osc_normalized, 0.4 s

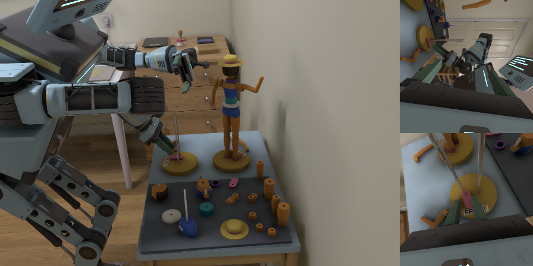R 414 31 62, 65 -5 -76, -8 -100 0, 27. L 442 271 243, -12 -99 -6, -22 -4 97, 110. Base. Camera 595 -1066 741, -6 87 -49, 100 4 -5

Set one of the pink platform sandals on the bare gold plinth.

[-0.184, 0.019, 0.322, 0.000, 0.000, 0.000, 0.51, 0.000, 0.000, 0.000, 0.000, 0.000, 0.000, -1.00, 0.000, 0.000, 0.000]
